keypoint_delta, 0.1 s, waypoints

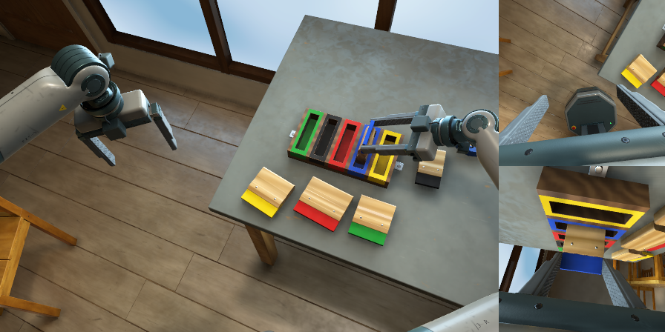R 185 922 538, -77 55 34, -40 0 -92, 74. L -338 727 425, 0 100 0, 98 0 21, 128. Camera 1837, -12 88 45, 99 14 0

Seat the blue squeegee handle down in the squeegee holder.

R500507498493499485507499520 L500500500500500501500500501
